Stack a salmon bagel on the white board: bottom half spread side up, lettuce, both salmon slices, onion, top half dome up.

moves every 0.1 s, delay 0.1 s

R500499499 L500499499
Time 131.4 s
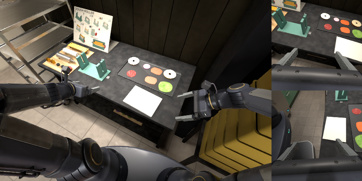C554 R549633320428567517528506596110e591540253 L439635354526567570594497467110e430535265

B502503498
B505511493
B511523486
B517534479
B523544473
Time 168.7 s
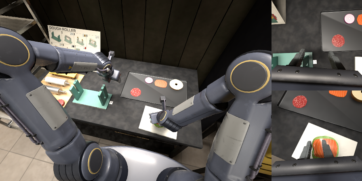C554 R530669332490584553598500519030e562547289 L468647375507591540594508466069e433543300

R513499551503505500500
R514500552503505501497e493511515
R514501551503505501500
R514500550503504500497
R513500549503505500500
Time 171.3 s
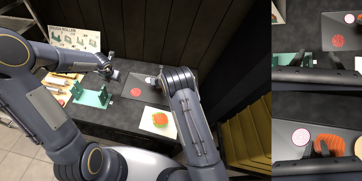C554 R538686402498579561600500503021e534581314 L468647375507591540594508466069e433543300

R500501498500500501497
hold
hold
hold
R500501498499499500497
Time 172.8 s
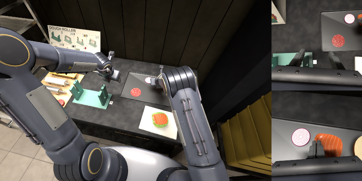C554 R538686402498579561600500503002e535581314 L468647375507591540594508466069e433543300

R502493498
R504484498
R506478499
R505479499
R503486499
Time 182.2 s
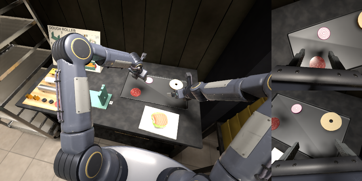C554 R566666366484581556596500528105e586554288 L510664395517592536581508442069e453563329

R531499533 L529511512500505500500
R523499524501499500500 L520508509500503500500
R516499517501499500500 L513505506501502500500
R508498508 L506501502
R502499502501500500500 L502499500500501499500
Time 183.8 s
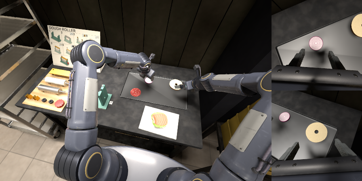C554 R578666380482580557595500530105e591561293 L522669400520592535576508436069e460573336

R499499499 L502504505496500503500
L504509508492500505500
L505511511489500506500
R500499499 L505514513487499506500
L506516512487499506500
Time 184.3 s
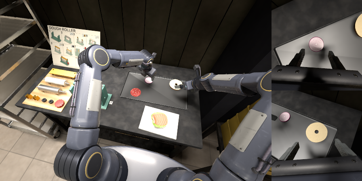C554 R578666380482580557595500530105e591561293 L523672404514596525576505435069e464581340

L505519509489500505500
L503521506492500504500
L501519503
L500516501
L499511500
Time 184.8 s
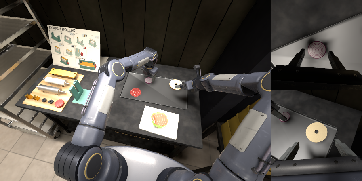C554 R578666380482580557595500530105e591561293 L525683408506600508576500435069e475601344

L499508499
L499504499
hold
hold
L500499499500500500497
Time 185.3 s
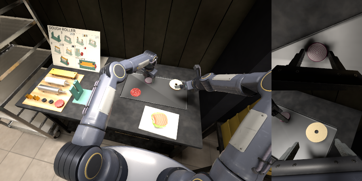C554 R578666380482580557595500530105e591561293 L525686408506599508576501435069e475603344

L500499499500500500496
hold
L499499499500500500497
hold
L499499499500500500497
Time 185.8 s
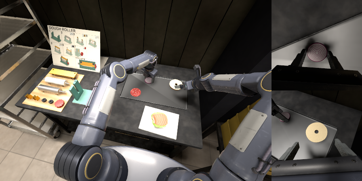C554 R578666380482580557595500530105e591561293 L525686408506599508576501435062e476603344

hold
L500499499500500500497
hold
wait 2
L499501499
L499503499500500500497
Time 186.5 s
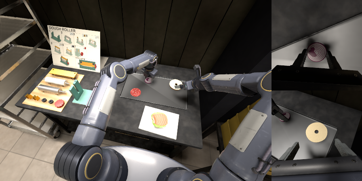C554 R578666380482580557595500530105e591561293 L525686408506599508576500435056e476603344

L499503499500500500509
L499502499500500500497
hold
L499501498
L499501498
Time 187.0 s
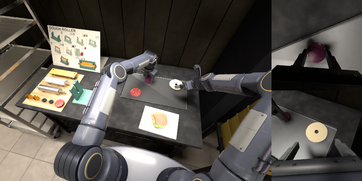C554 R578666380482580557595500530105e591561293 L525687409506599508576501435050e476604344

L499500499
L499496499
L499491499
L500485499
L500483499
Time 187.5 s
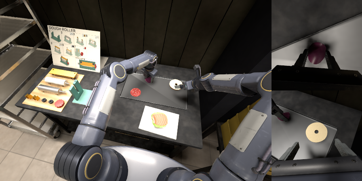C554 R578666380482580557595500530105e591561293 L525686408506599508576500435050e476603344

L500485498
L499489498
L499494499
hold
L500499499
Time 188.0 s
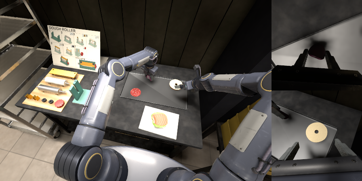C554 R578666380482580557595500530105e591561293 L525680408506599508576501435050e475599344

hold
hold
hold
L500495493
L501490486501501500500e495481497
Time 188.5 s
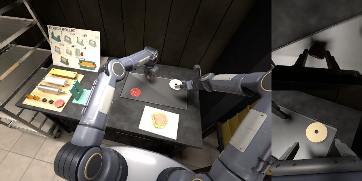C554 R578666380482580557595500530105e591561293 L525680408506599508576500435050e475599344

L502484477501502500500e491471495
L503482469500502500500e488469493
L504483460500503500500e487466491
L505487453500504500500e489467489
L506492449499504500500e492469487
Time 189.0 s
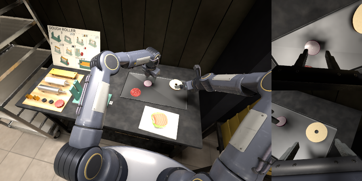C554 R578666380482580557595500530105e591561293 L527674396506599509574501433050e470585341

L506498449499503500500
L507500449499503500500
L507500448500503500500
L506500449500504500500
L506501449500504500500
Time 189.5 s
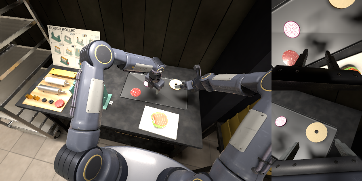C554 R578666380482580557595500530105e591561293 L530672370507599508570501429050e468571334

L506501449499504500500
L506501449499503500500
L506500450500503500500
L506501450500503500500
L505500455500503500500
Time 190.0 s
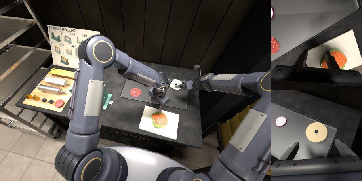C554 R578666380482580557595500530105e591561293 L534672344507599508565501424050e472562327

L504501461499503500500e513490488
L503500471
L502500481500501500500
L501500490
L500500496
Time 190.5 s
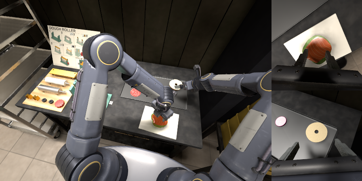C554 R578666380482580557595500530105e591561293 L536673327507599507562501422050e477557321

hold
hold
L497498509501500499519
L494498521502499498500
L490497536504497497500
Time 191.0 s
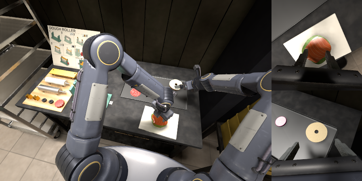C554 R578666380482580557595500530105e591561293 L535673329508599508562501422050e477557321

L487497546506496497500
L486496554507495497500
L485496556507495497500
L485496557508495496500
L485496557508495496500
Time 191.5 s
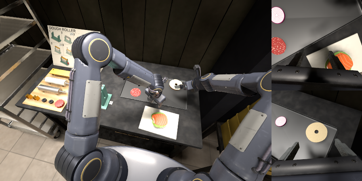C554 R578666380482580557595500530105e591561293 L529672354512597519568505427069e469559325

L485495558508495496500
L485495558507495497500
L486496555507496497500
L488496550507496497500
L490496539506497497500
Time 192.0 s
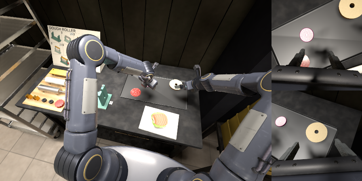C554 R578666380482580557595500530105e591561293 L521670386516593533575510435069e461566331

L493497526504498498500
L496498513
L499498504501499499500
L500499499
hold
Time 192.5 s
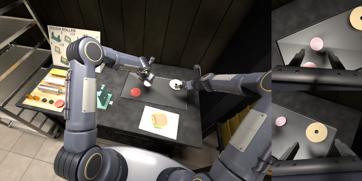C554 R578666380482580557595500530105e591561293 L519669393518591537577511437069e460568333

L500500499
L501502501498500502500
L502504504494500503500
L503508507489500505500
L503512510486500507500
L505514511484500508500
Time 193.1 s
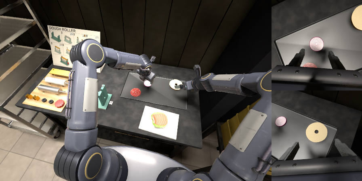C554 R578666380482580557595500530105e591561293 L520671395514595530576509436069e461573336

L506514511483500508500
L505516508485500507500
L504520507487500506500
L501522504493500504500
L500520501
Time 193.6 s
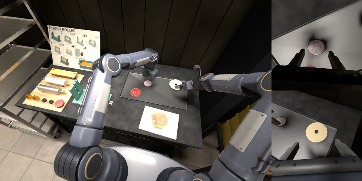C554 R578666380482580557595500530105e591561293 L523679400501600502576501434069e473594343

L499515499500500500500
L499510500
L499505500
hold
hold
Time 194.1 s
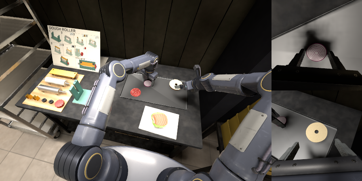C554 R578666380482580557595500530105e591561293 L523687400500600500575500434069e475601344

L499499499500500500497
L500499499500500500496
hold
hold
L499499499
L499499499501500500497
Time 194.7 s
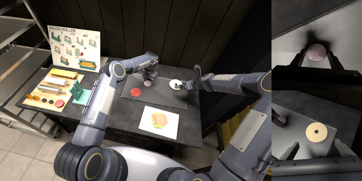C554 R578666380482580557595500530105e591561293 L523687400500600500575500434065e475601344

hold
L499499499500500500497
hold
L499500499500500500497
hold
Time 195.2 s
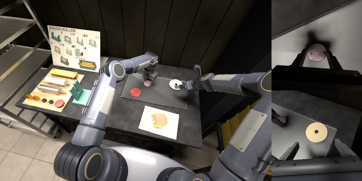C554 R578666380482580557595500530105e591561293 L523687400500600500575500434056e475601344

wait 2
L500501499
L500503499500500500497
L500503499500500500509
L499501499500500500497
hold
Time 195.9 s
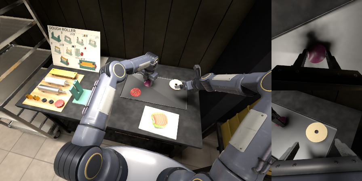C554 R578666380482580557595500530105e591561293 L523688401500600500575500434053e476602344

hold
hold
hold
L499496499
L499491499
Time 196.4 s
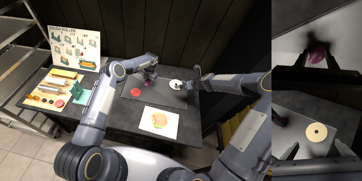C554 R578666380482580557595500530105e591561293 L523688400500600500575500434051e475602344

L500485499
L500483499
L500485499
L499489499e503494498
L500494499
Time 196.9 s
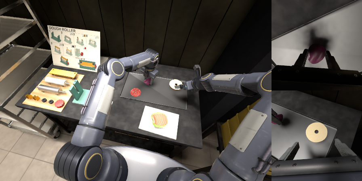C554 R578666380482580557595500530105e591561293 L523681400500600500576500434051e475598344

L500497499
hold
hold
L500496495
L501492489
L502486481500501500500
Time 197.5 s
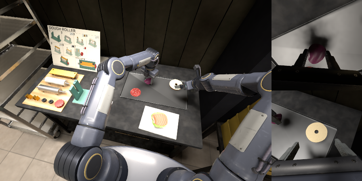C554 R578666380482580557595500530105e591561293 L523680399500600500576500434051e475596343

L503484475500502500500
L505483468500503500500
L506486463500503500500
L507490460500503500500
L507495458500503500500
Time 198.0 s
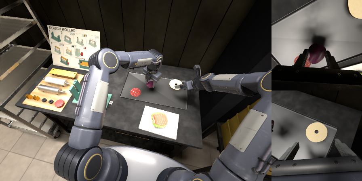C554 R578666380482580557595500530105e591561293 L526673385500600501573501431051e470583340

L506498458499503500500
L506500458499503500500
L507500457500503500500
L507500457500503500500e505484490
L507500458500503500500e506485490
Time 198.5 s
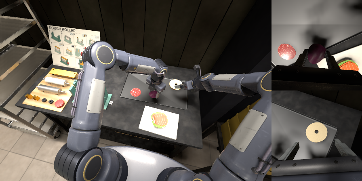C554 R578666380482580557595500530105e591561293 L530672364500600501569501428051e469573335

L506501458499503500500e507487490
L507501457500503500500e507489491
L506500458500503500500e508490491
L507500458500503500500e510490490
L506500460499503500500e511491490
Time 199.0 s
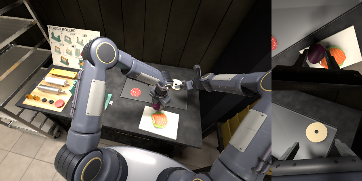C554 R578666380482580557595500530105e591561293 L533673342499600501565501424051e473566330

L506500464499503500500
L505500469
L503500477500501500500
L502500484500501500500
L501500492
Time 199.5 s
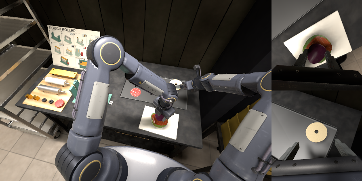C554 R578666380482580557595500530105e591561293 L536673327499600500562501422051e478562325

hold
L499499499
hold
L499500499
L499505499
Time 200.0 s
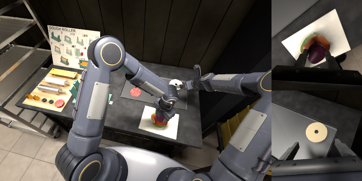C554 R578666380482580557595500530105e591561293 L536673326499600500562501421051e479561325

L499509499
L499511500
L500510500500500499515
L499507499
L499502499
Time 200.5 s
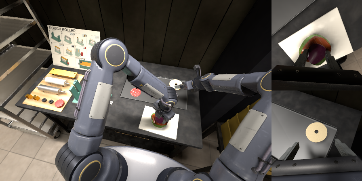C554 R578666380482580557595500530105e591561293 L536678326500600500562500421051e480564326

hold
hold
hold
hold
hold
L499490500
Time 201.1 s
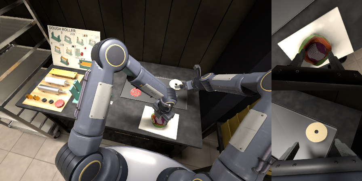C554 R578666380482580557595500530105e591561293 L536678326500600500562500421066e480564326

L498479501501500499500
L493466508504500497500
L486459516506499493540
L478458526509498489540
L473461533512497486540
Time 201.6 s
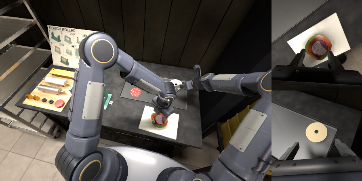C554 R578666380482580557595500530105e591561293 L533666329505600505562501422066e471556322

L471463536513498485535
L472465536513498485500
L472464536513497485500
L471463537514497485500
L471464535513497486500
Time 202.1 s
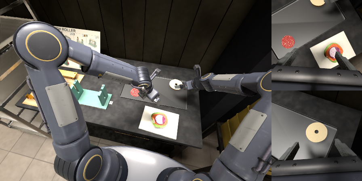C554 R578666380482580557595500530105e591561293 L520647347529592526566501425110e446545309

L473467532512497487500
L480474524509498489500
L486481516507499493500
L493490509
L498496503502500499500
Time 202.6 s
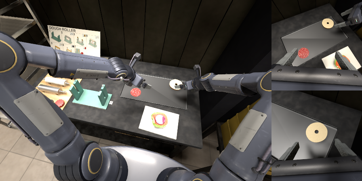C554 R579666380482580557595500530105e591561293 L508633362545578544569500428110e431542297

hold
hold
R498505506
R495513514
R492524524
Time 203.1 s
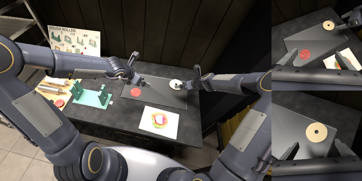C554 R578666381482580557595500530105e591562294 L508632363546576545569501428110e431542296

R490531530500499499500e493534530
R490533529
R493529522
R496522513
R498515506
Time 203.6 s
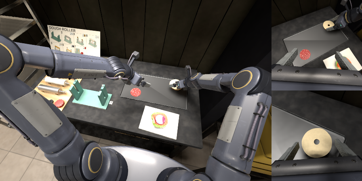C554 R574681394482580557595500531105e587576307 L508631363546577545569501428110e431541296

R499506501
hold
R500499499
R500499499500500500494
hold
hold
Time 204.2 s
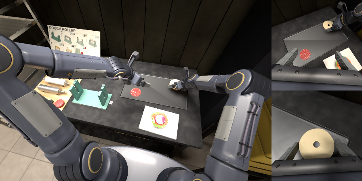C554 R574685396482580557595500531105e587580309 L508632363546577545569501428110e431542296

hold
R500499499500500500494
hold
R500499499500500500494
hold
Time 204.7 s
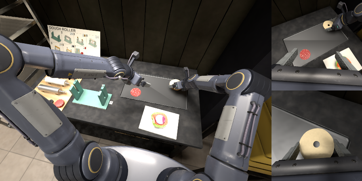C554 R574685396482580557595500531093e587580309 L508632363546577545569501428110e431542296

R500499499500500500496
hold
hold
R500494500
R499487499
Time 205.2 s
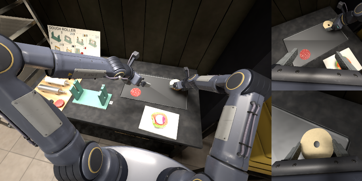C554 R574684396482580557595500531085e587580309 L508632363546577545569501428110e431542296

R497480498
R495477496
R494479496
R496485496
R498492498
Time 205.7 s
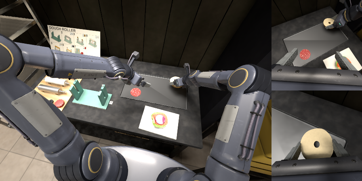C554 R572676395482580557595500531085e584573306 L508631363546577545569501428110e431542296

hold
hold
hold
R498490498500501503500 L501498499500501498500
R496479497499502506500 L502497499500502496500
R493466495498503511500 L502496500500503495500
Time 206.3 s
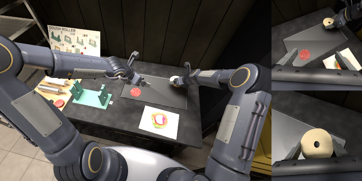C554 R571672394480580557595502530084e583571305 L508631363548576544568500427110e430542296

R490460493497504514500 L502495501500503494500
R489458492497505517500 L503493502500504493500
R487463491497505518500 L504492501501505492500
R487468491496505519500 L505491501501506490500
R487473491496504518500 L505491501501506490500e468528516
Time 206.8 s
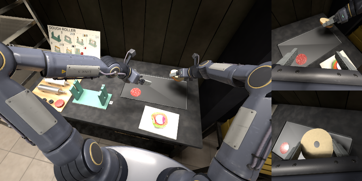C554 R566654391464575555593529521084e586562297 L510628364559569541563492422110e422546299

R487475491496504518500 L505491503500506489500e465534518
R487478491496505518500 L505490503501506489500e468536517
R487480491497505518500 L505490502501506489500e471536515
R488481491497505518500 L504490501501505490500e474537514
R488481491497505519500 L504491501501506490500e476540514
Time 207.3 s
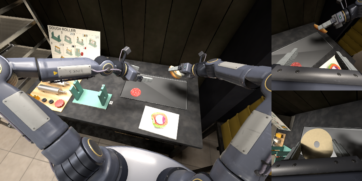C554 R559642387446564554580558511084e591559291 L512624365575556534552482416110e406562306

R488482491496505519500 L505491501501506490500
R488482491496505519500 L505490502500506489500
R488481491496505518500 L504490501500506489500
R488481491497505518500e513503492 L504490502501506489500
R487481491497505518500e513503492 L504490501501506490500
